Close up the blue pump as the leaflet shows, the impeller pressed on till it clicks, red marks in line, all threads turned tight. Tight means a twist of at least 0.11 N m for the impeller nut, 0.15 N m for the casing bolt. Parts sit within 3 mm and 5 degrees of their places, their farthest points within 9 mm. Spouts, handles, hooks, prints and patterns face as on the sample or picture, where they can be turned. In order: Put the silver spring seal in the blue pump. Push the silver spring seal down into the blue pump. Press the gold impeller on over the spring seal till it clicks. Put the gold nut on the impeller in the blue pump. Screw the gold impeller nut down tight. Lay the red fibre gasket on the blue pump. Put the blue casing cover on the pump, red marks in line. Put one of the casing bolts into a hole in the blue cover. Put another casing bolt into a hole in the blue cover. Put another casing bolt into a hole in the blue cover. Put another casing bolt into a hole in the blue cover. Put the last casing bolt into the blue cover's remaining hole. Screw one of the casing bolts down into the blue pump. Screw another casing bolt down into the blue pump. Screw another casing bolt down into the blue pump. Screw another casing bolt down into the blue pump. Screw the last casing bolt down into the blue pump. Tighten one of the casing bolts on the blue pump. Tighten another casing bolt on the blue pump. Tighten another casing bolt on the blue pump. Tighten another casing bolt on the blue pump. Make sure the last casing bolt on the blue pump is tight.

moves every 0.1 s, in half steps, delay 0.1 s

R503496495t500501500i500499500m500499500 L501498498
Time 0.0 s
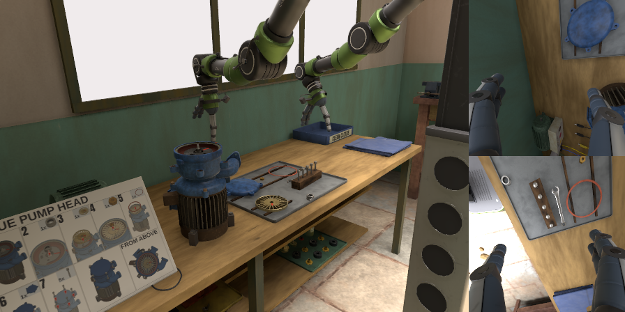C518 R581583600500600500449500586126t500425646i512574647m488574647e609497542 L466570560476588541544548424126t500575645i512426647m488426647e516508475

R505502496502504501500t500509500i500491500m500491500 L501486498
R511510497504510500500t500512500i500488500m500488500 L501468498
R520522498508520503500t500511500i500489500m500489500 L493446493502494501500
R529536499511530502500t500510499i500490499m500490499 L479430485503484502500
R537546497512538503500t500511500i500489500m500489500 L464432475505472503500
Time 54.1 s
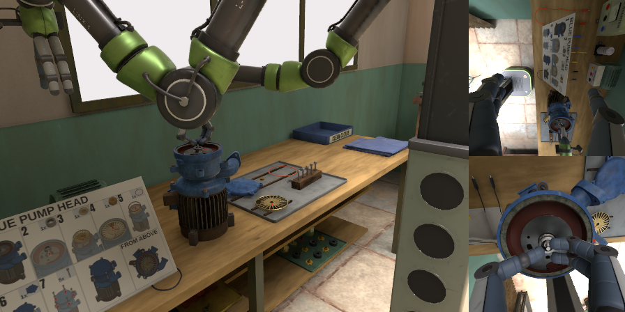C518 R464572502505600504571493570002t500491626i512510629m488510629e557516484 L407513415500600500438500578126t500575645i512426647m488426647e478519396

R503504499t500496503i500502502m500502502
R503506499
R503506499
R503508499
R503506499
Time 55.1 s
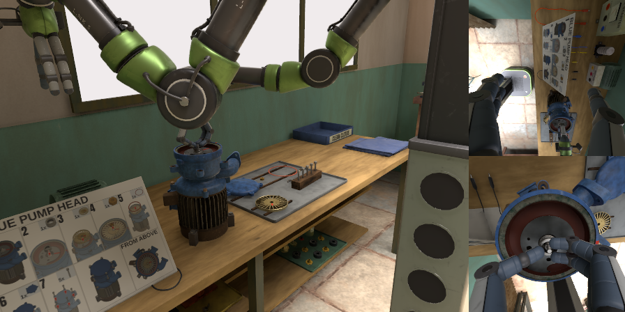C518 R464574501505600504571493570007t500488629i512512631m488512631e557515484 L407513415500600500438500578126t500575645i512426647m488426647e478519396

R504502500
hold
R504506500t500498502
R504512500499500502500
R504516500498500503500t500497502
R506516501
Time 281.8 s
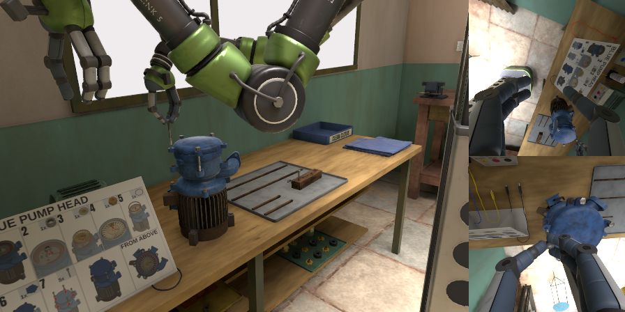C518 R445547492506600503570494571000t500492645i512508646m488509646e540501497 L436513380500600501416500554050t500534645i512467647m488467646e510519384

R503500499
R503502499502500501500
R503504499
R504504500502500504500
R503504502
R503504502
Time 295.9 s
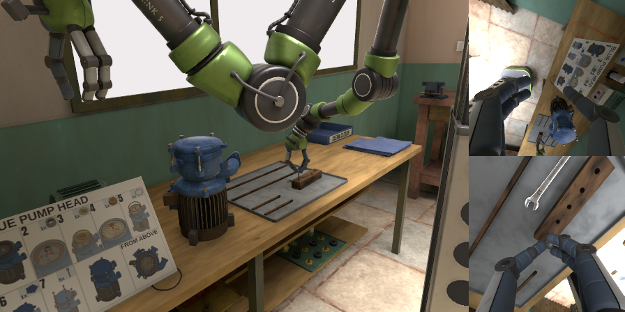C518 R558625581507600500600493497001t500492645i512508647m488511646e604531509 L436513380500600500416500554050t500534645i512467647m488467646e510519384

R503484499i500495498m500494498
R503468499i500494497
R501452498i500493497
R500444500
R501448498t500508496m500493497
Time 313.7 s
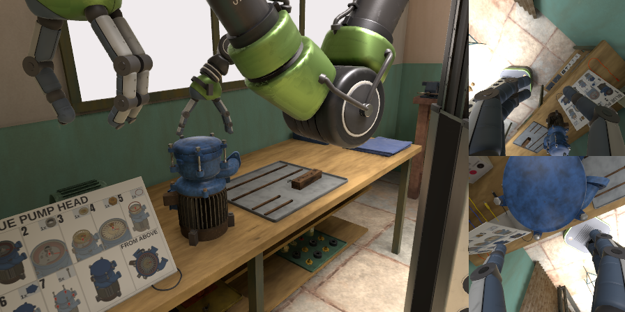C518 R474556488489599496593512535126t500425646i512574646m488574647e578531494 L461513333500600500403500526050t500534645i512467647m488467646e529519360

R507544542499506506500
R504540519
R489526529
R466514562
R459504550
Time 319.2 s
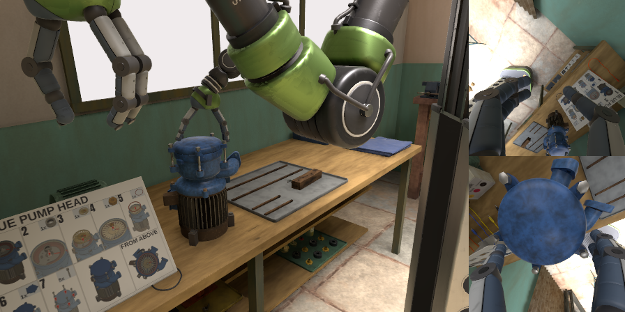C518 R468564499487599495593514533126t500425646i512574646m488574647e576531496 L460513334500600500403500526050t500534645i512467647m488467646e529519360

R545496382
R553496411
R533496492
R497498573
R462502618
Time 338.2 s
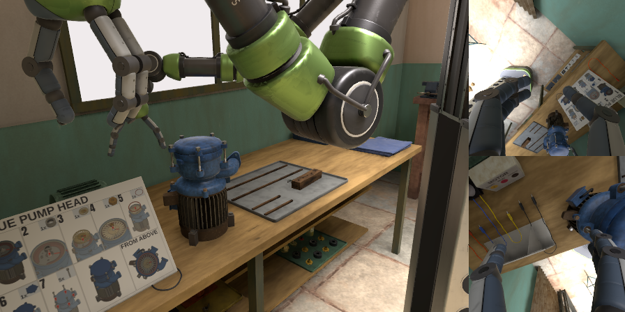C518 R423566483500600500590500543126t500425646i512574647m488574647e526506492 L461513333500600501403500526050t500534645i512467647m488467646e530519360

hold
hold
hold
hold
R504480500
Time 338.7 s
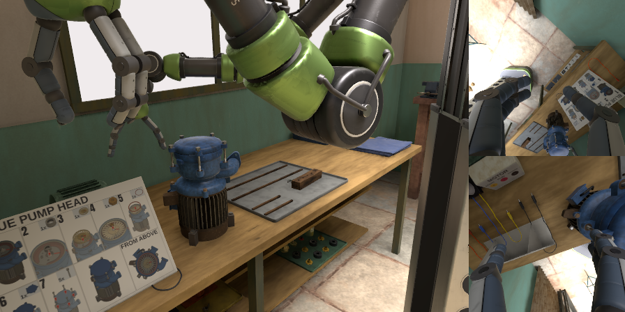C518 R423566482500600500590500543126t500425646i512574647m488574647e526506492 L460513333500600500403500526050t500534645i512467647m488467646e529519360

R508462503499498502500
R530448516499492502500
R559448534496482502500
R588464552493470503500
R604480565492462505500
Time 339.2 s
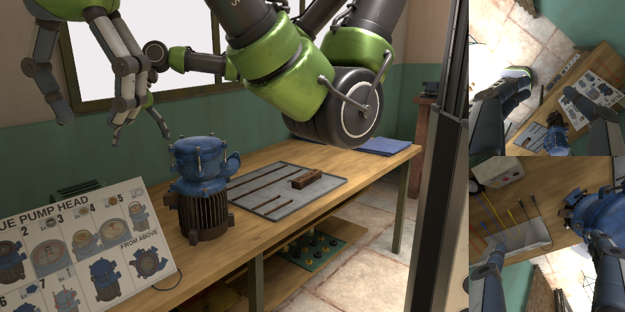C518 R430558486499600499587502550126t500425646i512574647m488574647e533512495 L460513333500600501403500526050t500534645i512467647m488467646e529519360

R610492566491456506500
R608498565491452506500
R606500564493450507500
R606500564493452507500
R608500565493454507500
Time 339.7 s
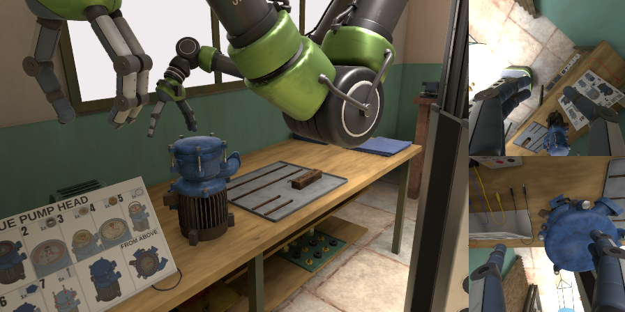C518 R452557499495600493566509575126t500425646i512574647m488574647e550522501 L461513333500600501403500526050t500534645i512467647m488467646e529519360

R608502565493458507500
R591514554494468506500
R569526541496478502500
R541534525
R514534516
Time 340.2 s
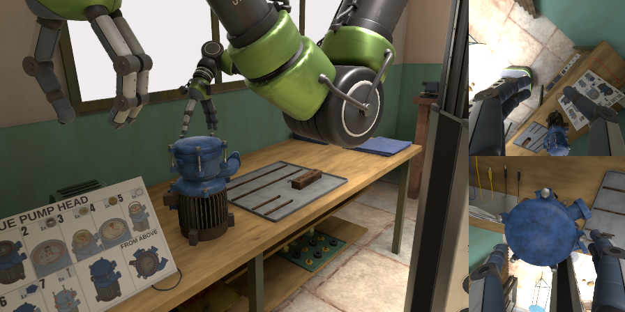C518 R468560509493599488548514587126t500425646i512574647m488574647e561526504 L461513333500600500403500526050t500534645i512467647m488467646e529519360

R463524517500498500500
R429512519
R459502493
R524500458
R591500441
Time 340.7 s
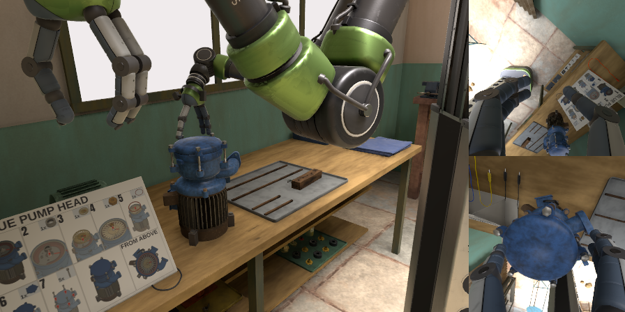C518 R462564509494599488547514587126t500425646i512574647m488574647e556525505 L460513333500600500403500526050t500534645i512467647m488467646e529519360

R613496451
R566496489m500493503
R489498533i500495502
R416500559i500498501
R391502554
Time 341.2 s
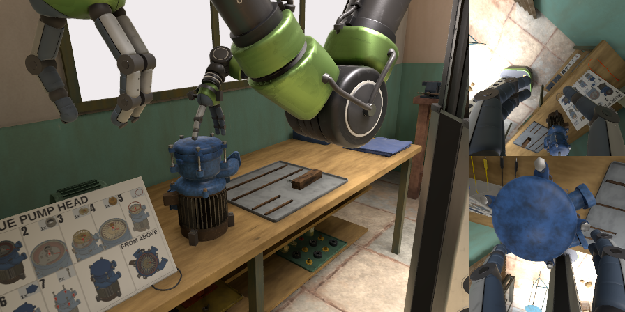C518 R470563508493599488547514587126t500425646i512574647m488574647e562527504 L462513333499600501403499525050t500534645i512467647m488467646e530519360

R443502509
R521498463
R594496441
R617494448
R568496489
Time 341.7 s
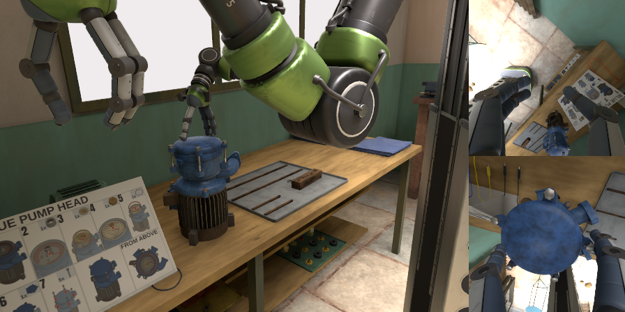C518 R471564505493599488546514587126t500425646i512578645m488576646e565528502 L460513334500600500403500526050t500534645i512467647m488467646e529519360

R489498533
R414500559
R388504555
R443502509
R521498463
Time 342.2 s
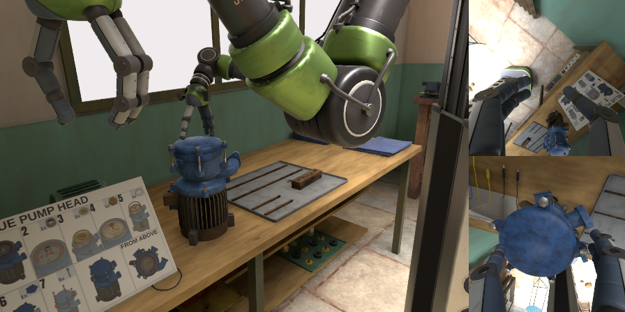C518 R460564511494599487547514587126t500425646i512574647m488574647e554523506 L460513333500600500403500526050t500534645i512467647m488467646e529519360

R595496439
R618494446
R570496487
R489498533i500495502
R412500561
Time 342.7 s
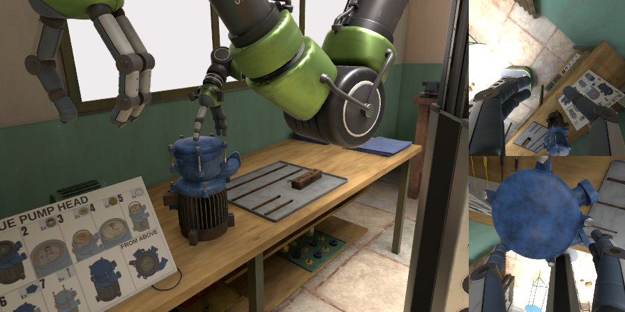C518 R474563505493599488547514587126t500425646i512575647m488574647e566528502 L462512333499600501403499525050t500534645i512467647m488467646e530519360

R388502555i500499500
R443502509
R523498463
R596496440
R620494448
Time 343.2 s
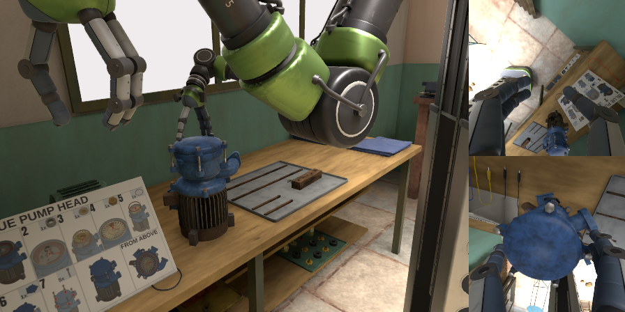C518 R465564507493599488547514587126t500425646i512574647m488580644e560526504 L459513334500600500403500526050t500534645i512467647m488467646e529519360

R568496489
R489498533
R412500561
R386504554
R441502508
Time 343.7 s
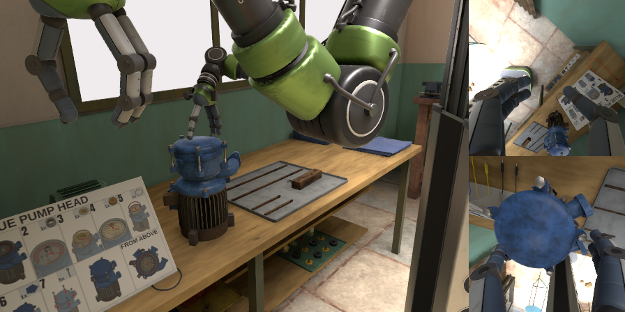C518 R464564510493599488547514587126t500425646i512574646m488574647e557525506 L461513333500600501403500525050t500534645i512467647m488467646e529519360

R521498463
R596496440
R620494448
R570496487
R489498533
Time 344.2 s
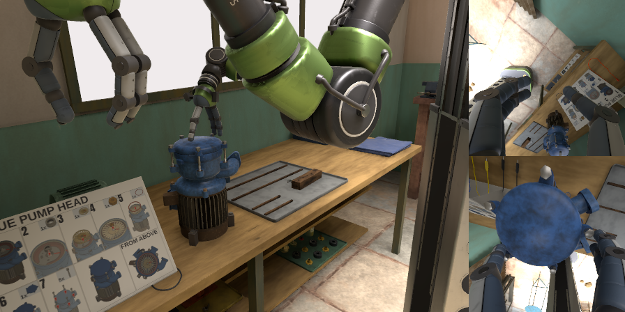C518 R475564504493599488547514587126t500425646i512575646m488574646e568529501 L461512333500600500403499526050t500534645i512467647m488467646e530519360

R412500561
R388504555
R441502508
R521498463
R595496439
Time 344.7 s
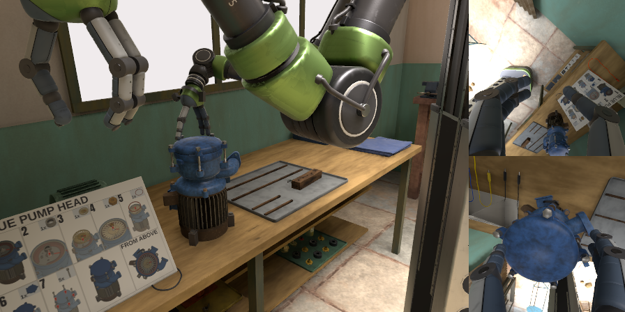C518 R461564509494599487547514587126t500425646i512574646m488574647e556525505 L459513334500600500403500526050t500534645i512467647m488467646e529519360

R620494448
R570496487
R489498533
R412500561
R388502555
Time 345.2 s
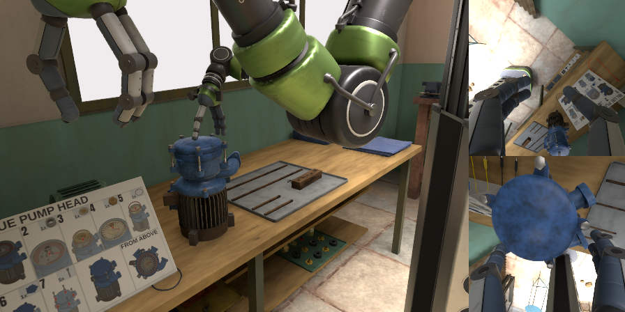C518 R470563508493599488547514587126t500425646i512574646m488574647e562527504 L462513333499600501403499525050t500534645i512467647m488467646e530519360

R443502509
R521498463
R595496439
R620494448
R570496487
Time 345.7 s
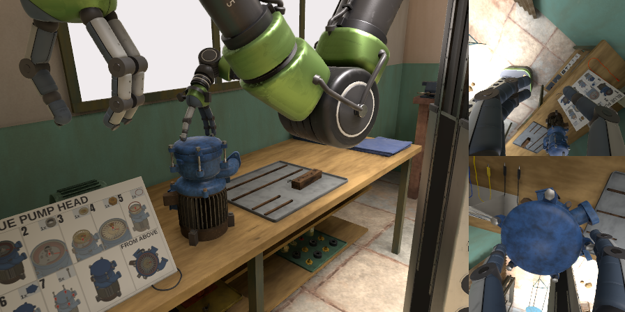C518 R471564505493599488546514587126t500425646i512578645m488576646e565528502 L460513334500600500403500526050t500534645i512467647m488467646e529519360

R489498533
R412500561
R388504555
R443502509
R521498463
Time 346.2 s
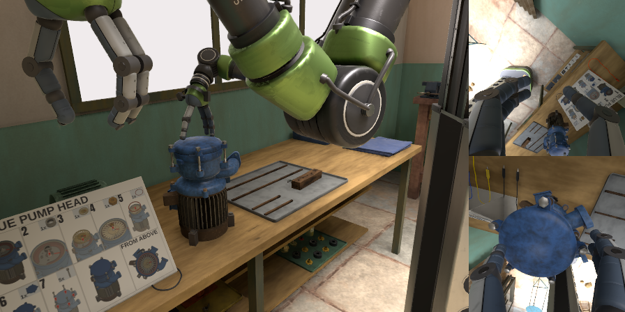C518 R460564511494599487547514587126t500425646i512574646m488574647e554524506 L460513333500600500403500526050t500534645i512467647m488467646e529519360

R595496439
R620494448
R570496487
R497498531
R457500546
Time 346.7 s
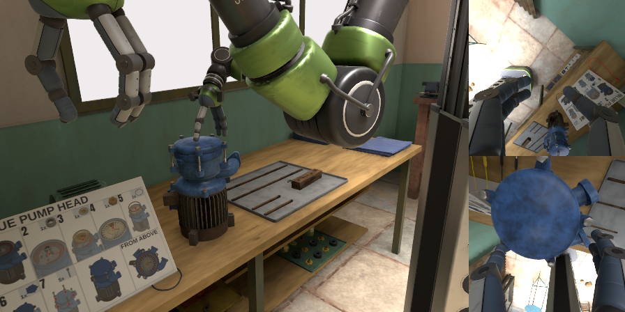C518 R474563505493599488547514587126t500425646i512575646m488574647e566529502 L462512333499600501403499525050t500534645i512467647m488467646e530519360

R461504537
hold
hold
hold
hold
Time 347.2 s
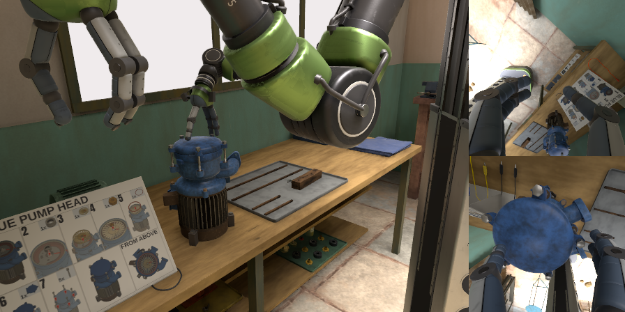C518 R468564510493599488547514587126t500425646i512574646m488574647e562527504 L460513334500600500403500526050t500534645i512467647m488467646e529519360

hold
R502500501
R499502502
hold
hold
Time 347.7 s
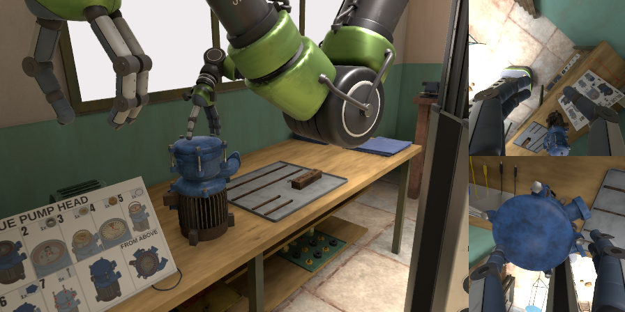C518 R469564510493599488547514587126t500425646i512574646m488574647e562527504 L460513333500600500403500526050t500534645i512467647m488467646e529519360

hold
hold
R460498515
R426500520
R454498495
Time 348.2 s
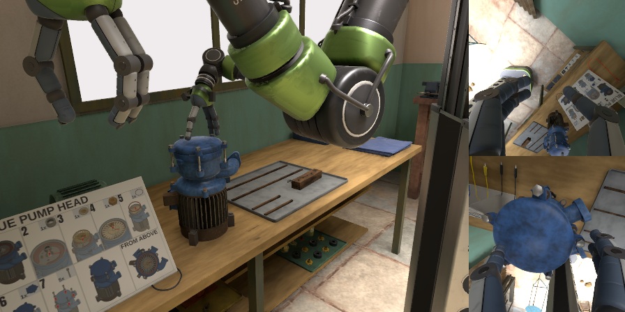C518 R464564511493599488547514587126t500425646i512574646m488574647e557525506 L461513333500600500403500525050t500534645i512467647m488467646e529519360

R521500459
R589500440
R614496449
R567496490
R492496532
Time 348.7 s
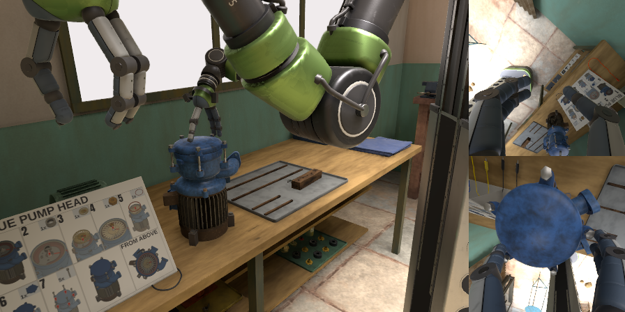C518 R474564504493599488547514587126t500425646i512576646m488574646e568529501 L461513334500600500403500526050t500534645i512467647m488467646e529519360

R416498559
R389502553
R443502509
R521500463
R595496439
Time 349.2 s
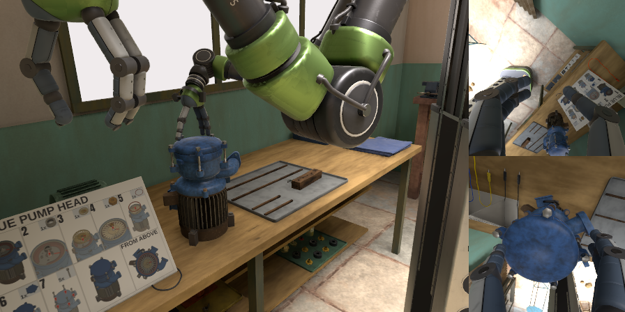C518 R462565509494599487547514587126t500425646i512574646m488574647e556525505 L459513334500600500403500526050t500534645i512467647m488467646e529519360

R618494446
R571496488
R492498532
R414500559
R386502554
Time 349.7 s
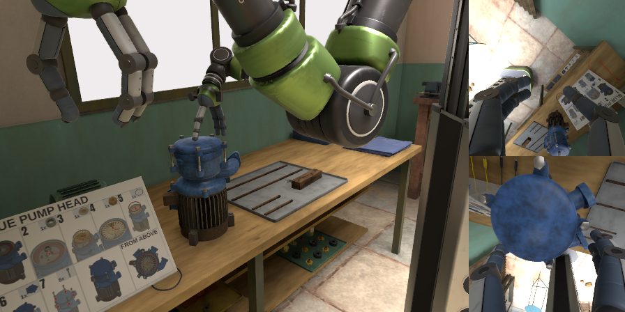C518 R470564508493599488547514587126t500425646i512574646m488574647e562527504 L462512333499600501403499525050t500534645i512467647m488467646e530519360

R440502510
R521498463
R596496440
R620492448
R574496487
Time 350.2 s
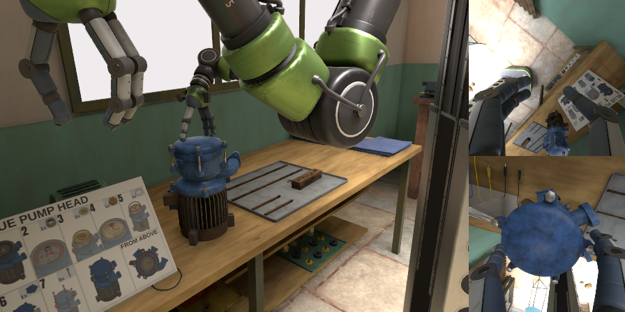C518 R470564505493599488546514588126t500425646i512578645m488576646e565528502 L460513334500600500403500526050t500534645i512467647m488467646e529519360

R500498531
R460500546m500499500
R462504535
hold
hold
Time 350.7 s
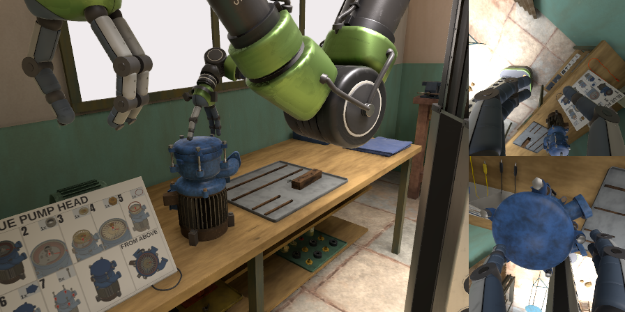C518 R468565510494599487547514587126t500425646i512574646m488573646e562527504 L460513333500600500403500526050t500534645i512467647m488467646e529519360

hold
hold
hold
R500480500
R498466492500498500500
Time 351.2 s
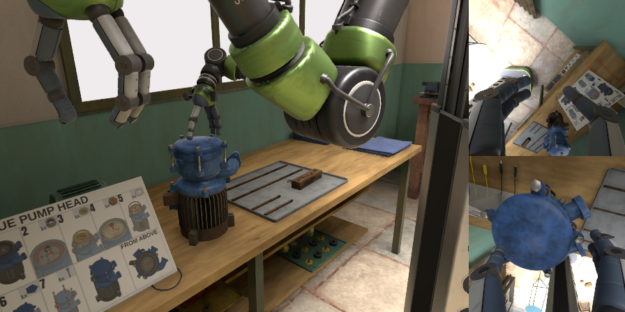C518 R469563509493599488547514587126t500425646i512574646m488573646e562527504 L461513333500600501403500525050t500534645i512467647m488467646e529519360

R499460460503490499500
R505468420506478501500
R508480389509466501500
R509490376510458499500
R506496374511454497500
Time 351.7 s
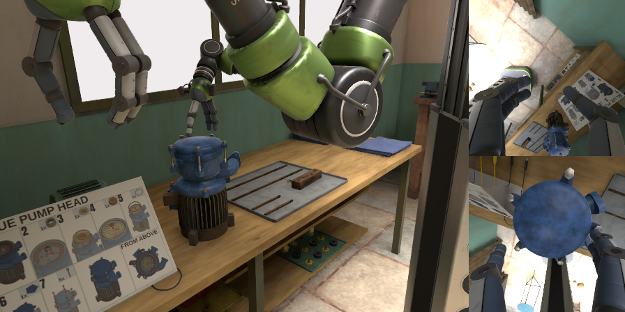C518 R470558494495599491533510594126t500425646i512574646m488573646e560527500 L461513333500600500403500526050t500534645i512467647m488467646e529519360

R504498377511452497500
R502500379510452499500
R505500378508452498500
R505500378507456497500
R506504384507462497500
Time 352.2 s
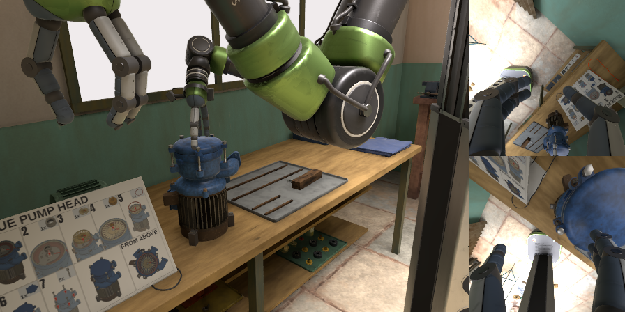C518 R470558469498600498500502600126t500425646i512574646m488573646e555525492 L460513333500600500403500526050t500534645i512467647m488467646e529519360

R506520412504474498500
R505538442503484499500
R504544474
R509540494500498500500
R539526510
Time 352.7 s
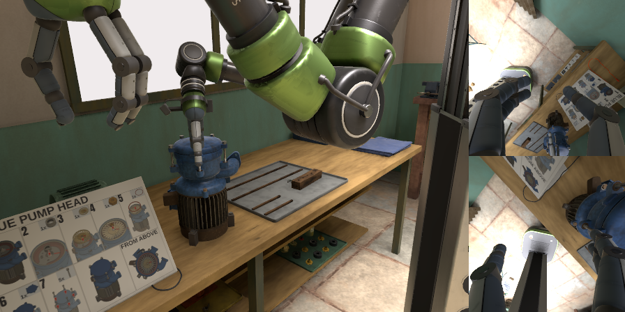C518 R471565456500600500487500599126t500425646i512574646m488573646e553524487 L460513333500600500403500526050t500534645i512467647m488467646e529519360

R563512520
R548502525
R507498523
R448498512
R408500499
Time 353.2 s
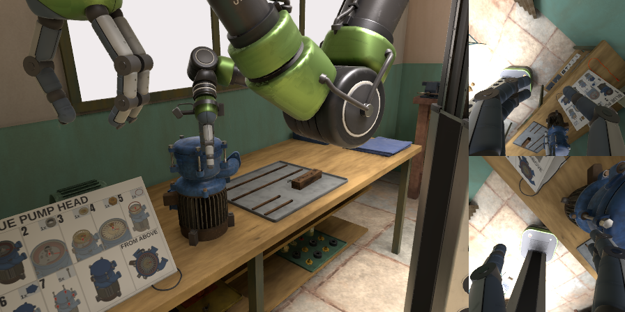C518 R475566460500600500488500599126t500425646i512573647m488573646e557526489 L461513333500600500403500526050t500534645i512467647m488467646e529519360

R405498486
R433498479i500504499
R494498482i500502500m500504499
R556498490m500502500
R598498505i500499500
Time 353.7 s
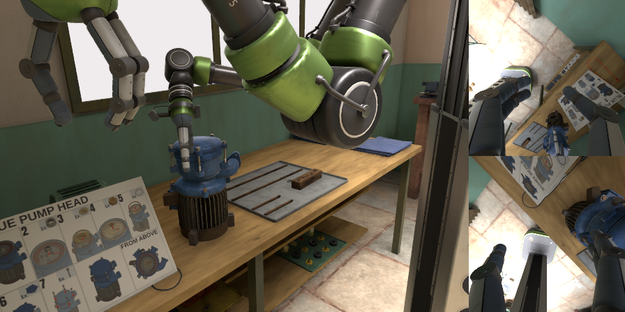C518 R465567457500600500488500599126t500425646i512575647m488575646e549522487 L460513333500600500403500526050t500534645i512467647m488467646e529519360

R607498517i500499500
R565498524m500499500
R508500524
R443500512
R404500499
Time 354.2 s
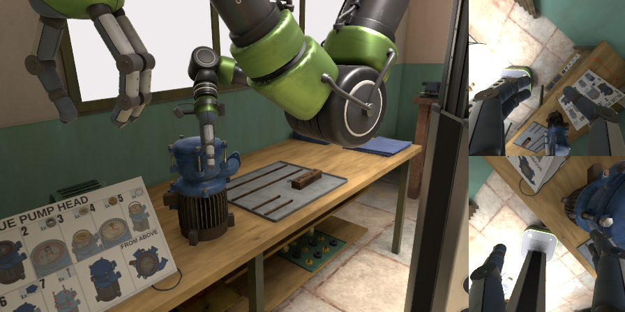C518 R475566460500600500488500599126t500425646i512573647m488574647e557526489 L461513333500600500403500525050t500534645i512467647m488467646e529519360

R404498485
R436498479
R497498482m500503499
R557496491
R597496507
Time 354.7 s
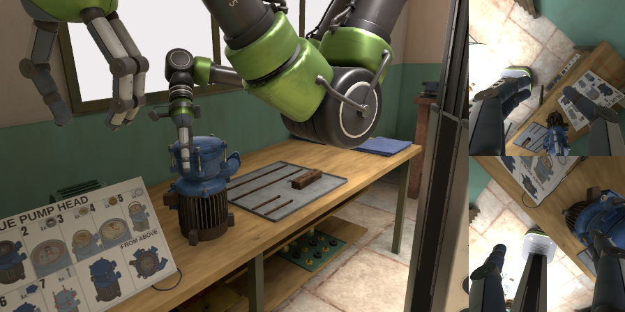C518 R465567457500600500488500599126t500425646i512574647m488574647e549522487 L460513333500600500403500526050t500534645i512467647m488467646e529519360

R604498518
R565498524
R508500524
R443500512
R404502499
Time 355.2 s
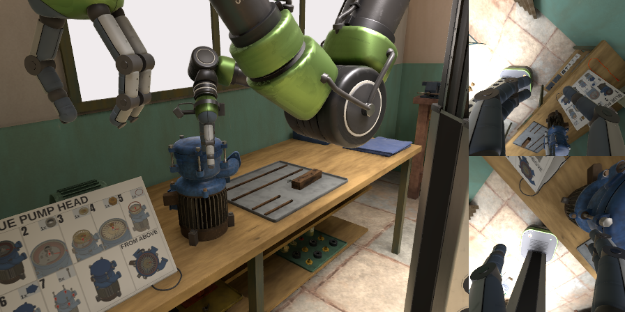C518 R475566460500600500488500599126t500425646i512572647m488574647e557526489 L461513333500600500403500526050t500534645i512467647m488467646e529519360

R404498485
R436498479
R497498482
R557498491
R598496505
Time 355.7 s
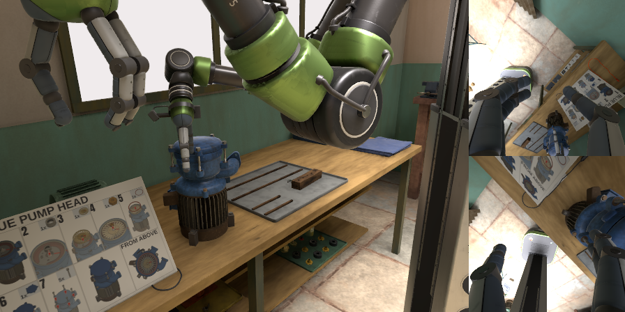C518 R465567457500600500488500599126t500425646i512574647m488573647e549522487 L460513333500600500403500526050t500534645i512467647m488467646e529519360

R604496518
R565498524
R508500524
R443500512
R404500499
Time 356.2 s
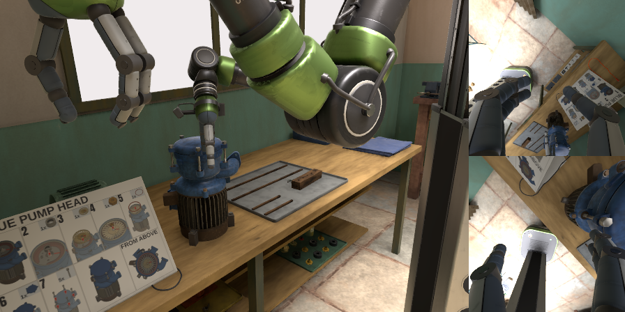C518 R475566460500600500488500599126t500425646i512572647m488574647e557526489 L461513333500600500403500525050t500534645i512467647m488467646e529519360

R404498485
R436498479
R499498483
R557496491
R598496505
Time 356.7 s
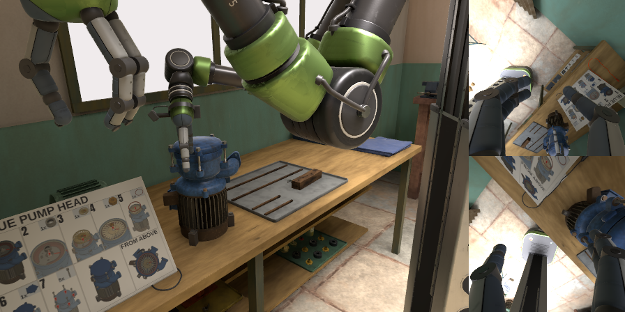C518 R465567457500600500488500599126t500425646i512574647m488573647e549522487 L460513333500600500403500526050t500534645i512467647m488467646e529519360

R604498518
R564500526
R508500524
R443500512
R405500497
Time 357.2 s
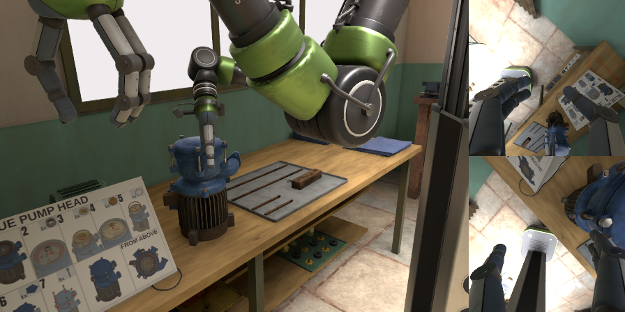C518 R475566460500600500488500599126t500425646i512572647m488574647e557526489 L461513333500600500403500526050t500534645i512467647m488467646e529519360

R405498486
R437496480
R497498482
R557498491
R598498505
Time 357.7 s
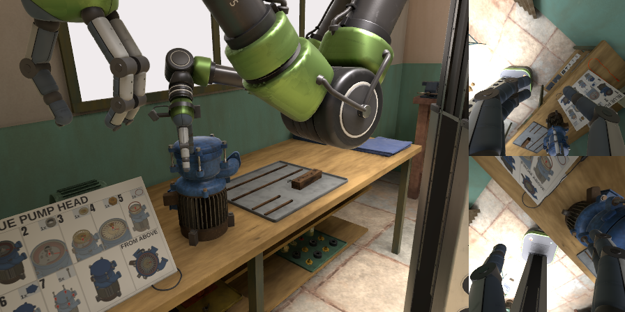C518 R465567457500600500488500599126t500425646i512574647m488573647e549522487 L460513333500600500403500526050t500534645i512467647m488467646e529519360

R604498518
R565498524
R508500524
R443500512
R404500499
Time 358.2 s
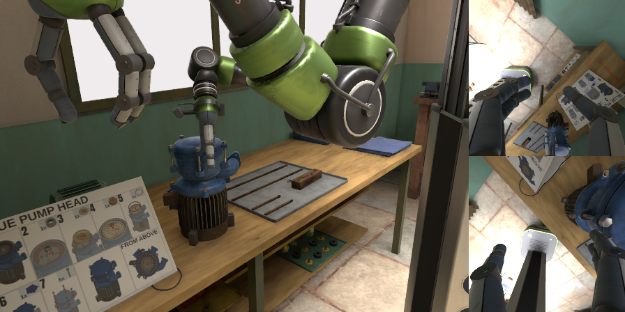C518 R475566460500600500488500599126t500425646i512572647m488574647e557526489 L461513333500600500403500526050t500534645i512467647m488467646e529519360

R404498485
R436498479
R497498482m500504499
R557496491m500501500
R597496507
